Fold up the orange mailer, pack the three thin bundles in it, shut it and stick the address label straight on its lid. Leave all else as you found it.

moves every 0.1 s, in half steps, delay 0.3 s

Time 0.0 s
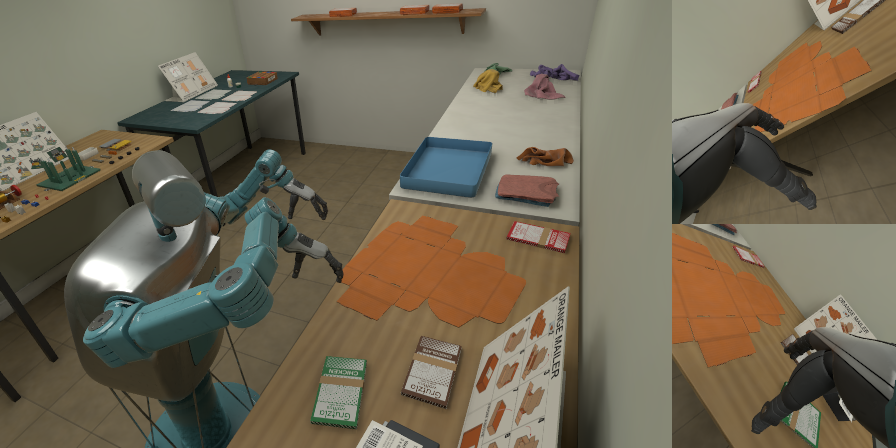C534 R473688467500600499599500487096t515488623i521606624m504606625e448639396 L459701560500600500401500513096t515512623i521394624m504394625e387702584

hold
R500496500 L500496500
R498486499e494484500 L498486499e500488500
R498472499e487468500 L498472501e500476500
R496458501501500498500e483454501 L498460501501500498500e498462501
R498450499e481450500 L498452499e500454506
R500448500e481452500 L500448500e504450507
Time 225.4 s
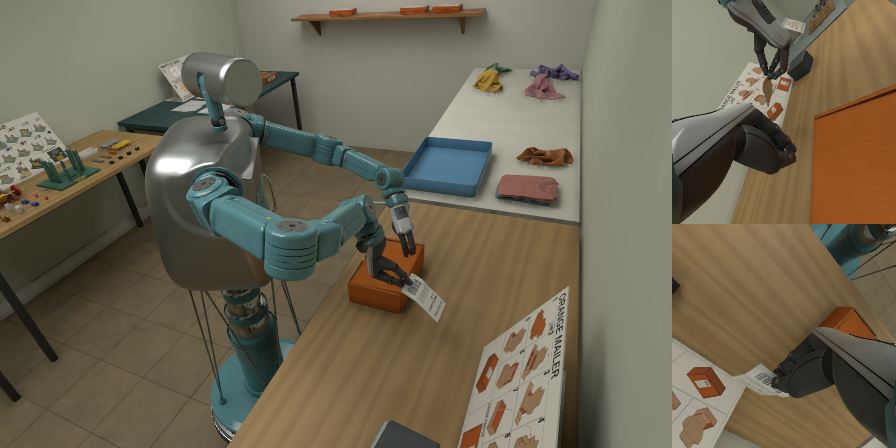C534 R530686451580551468458585531000t515539624i520549625m504553624e473618402 L537701501517597485483518597000t515459623i521449625m504451625e480653585

R471528602504498495500 L498500501
R466530611504498493500 L498500501
R465530613504498493500e561524596
R465530613504498495500 L499500502
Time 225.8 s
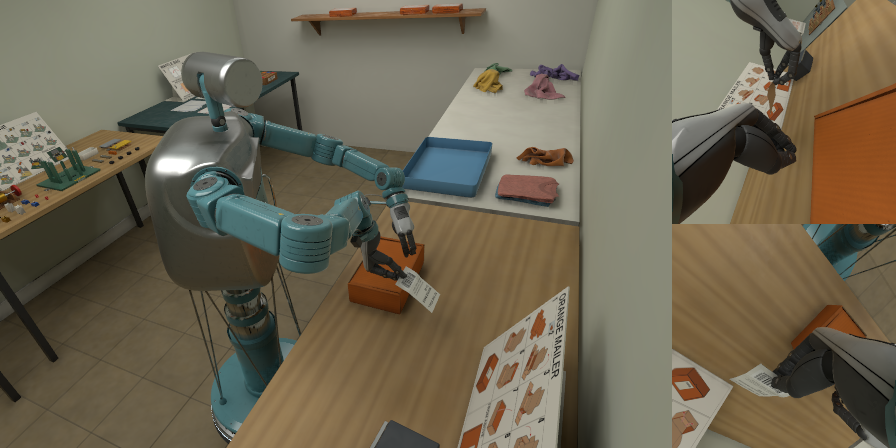C534 R525690466581549469460586532000t515539624i520549625m504553624e483621412 L537701501517597485483517597000t515459623i521449625m504451625e480653585

R467532613504498495500 L498500501
R467532613506498494500 L498500501500498500500
R467530609 L498500501
R473524590504498495500
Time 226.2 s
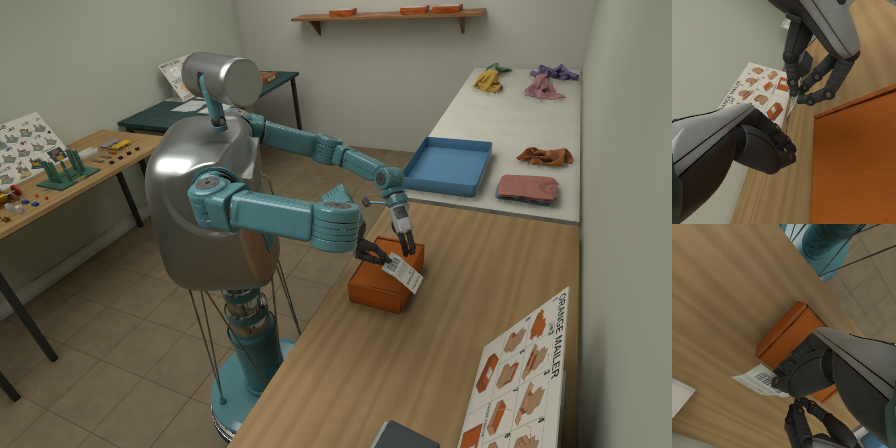C534 R518697491584546471463587533000t515539624i520549625m504553624e494627433 L536701501517598485483517597000t515459623i521449625m504451625e480653586

R480516565 L499500502
R490508533
R497502510502500501500
R500500500 Lt501497500
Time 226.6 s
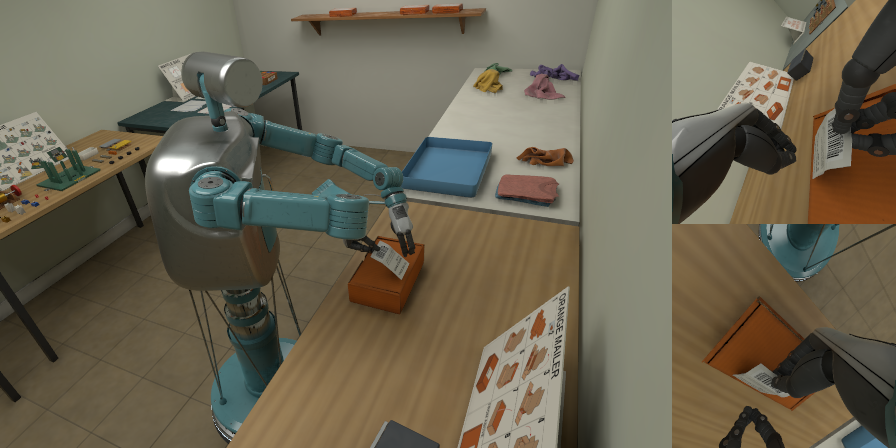C534 R512702511586544473466587535000t515539624i520549625m504553624e497635453 L536701501517598486482517597000t515459623i521449625m504451625e480653586

Li499503499
hold
hold
L498500499t501497499
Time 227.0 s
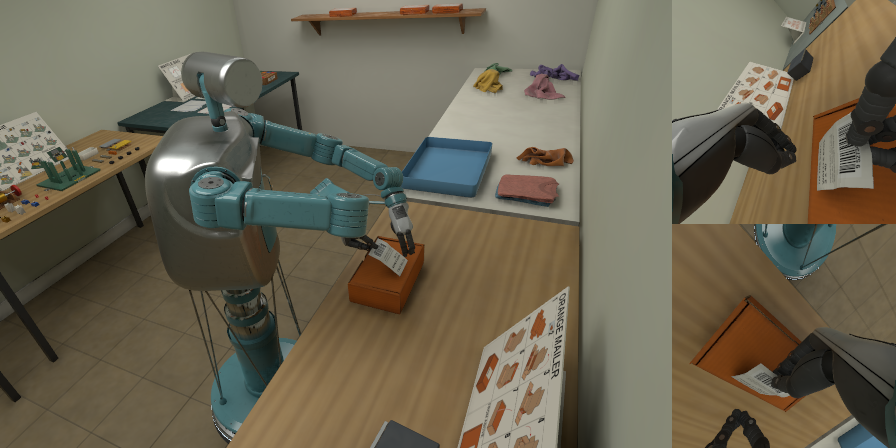C534 R512702511586544473466587536000t515540624i520549625m504553624e497635454 L536701501517598486482517597000t515459624i521449625m504451625e480653586

Li500503499
hold
hold
R500508500496500499500 L495504503
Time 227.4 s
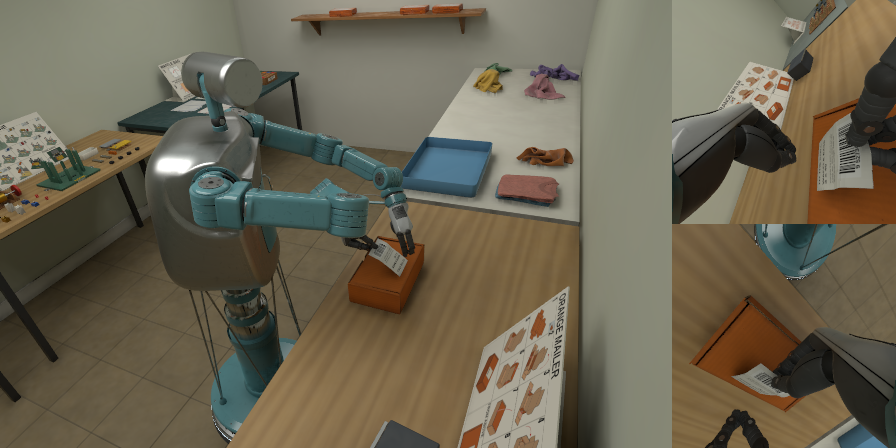C534 R512702511586544473466587536000t515540624i520549625m504553624e497635454 L536701501517598486482517597000t515459624i521449625m504451625e480653586

R500516500494500498500 L491508503
R499524504492500500500 L486514506
R496530505492500500500e499512525 L483518507
R490534505e497516522 L481520509t500498499
R488532505 L480520511
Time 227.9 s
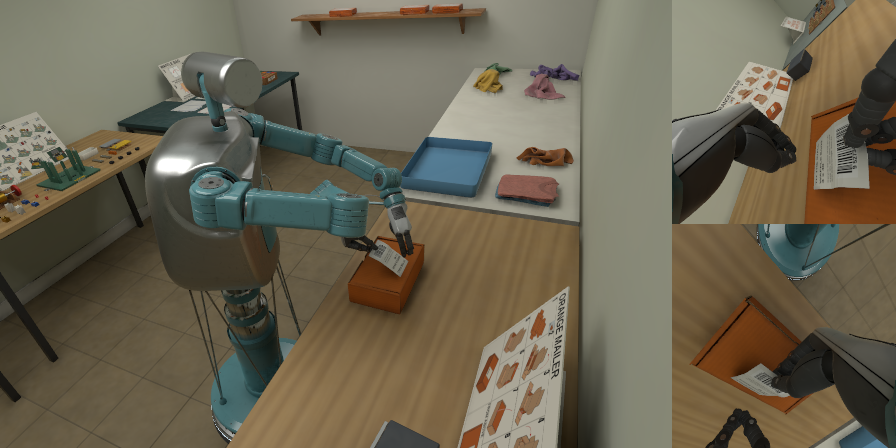C534 R512704511586543472467588534000t515540624i520549625m504553624e497637456 L534702502517598486482517597000t515459624i521449625m504451625e479654588

R491532503 L481522509
R493530504 L485524508
R495520503 L490530505
L495538503
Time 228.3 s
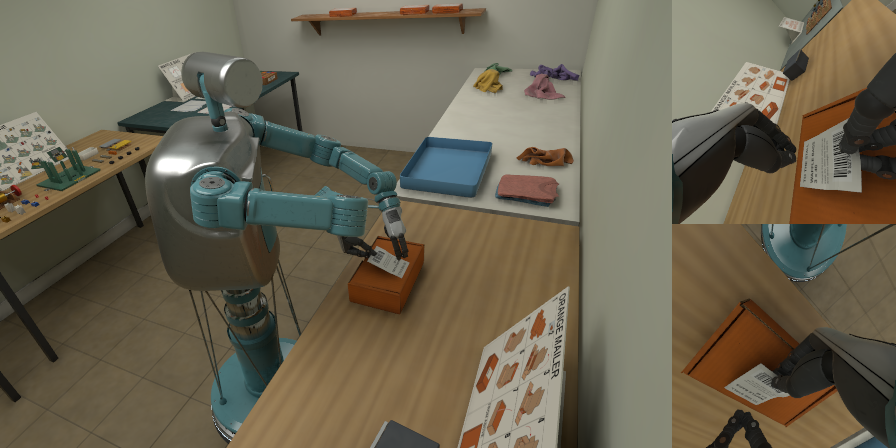C534 R510712512586542471467589531000t515540624i520549625m504553624e496641460 L530707504517598486482517597000t514459624i521449625m504451625e477657592

L498538501
Ri500497498m500502501 L500528500
L500520500
L502518501t502486495i499510496m500504498
